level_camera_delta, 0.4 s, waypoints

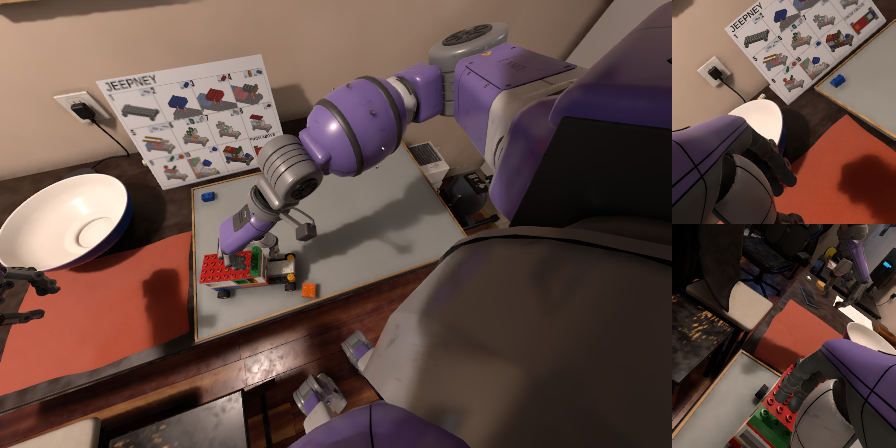R -158 424 159, -1 100 -4, -95 -2 -31, 45, tips 15 17 124, 24 77 125, 6 77 125, -10 40 65. L -521 410 72, 0 100 0, 19 0 -98, 24, tips 15 -27 124, 24 -67 126, 7 -66 125, -10 -40 66. Base. Head -41 61. Camera 586, 0 87 48, 100 0 0

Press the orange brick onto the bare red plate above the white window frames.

R532501487502449500501t500500500i500500500m500500500r500500500 L500500500t500500500m501499500r500500500 B500500500
